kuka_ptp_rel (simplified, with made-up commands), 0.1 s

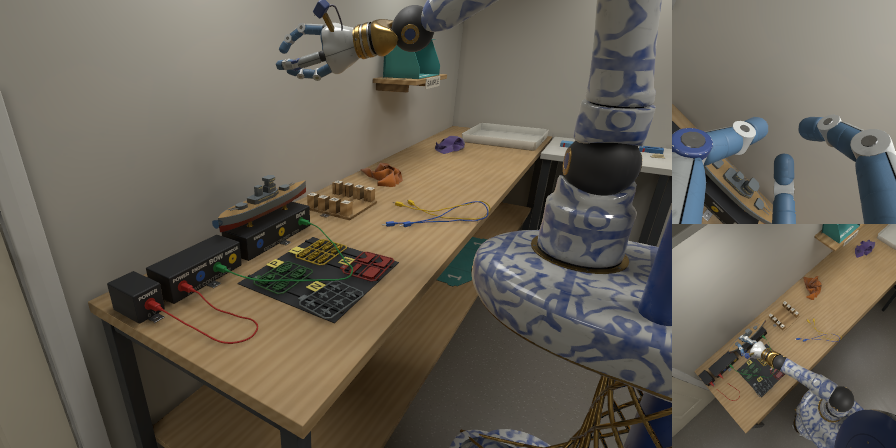R joints 73 -4 84 120 -12 -17 91, 623 131 470, 95 23 -22, 28 -93 23, 30, tips 0 -24 146, 20 11 146, -20 11 146. Torso joints 577. Base. Camera 49 826 514, 51 -76 -41, -83 -55 0

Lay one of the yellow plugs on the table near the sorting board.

PTP_REL {A1 -2.56, A2 5.07, A3 -4.88, A4 0.09, A5 -6.47, A6 -2.17, A7 2.70}
GRIP(30.1)
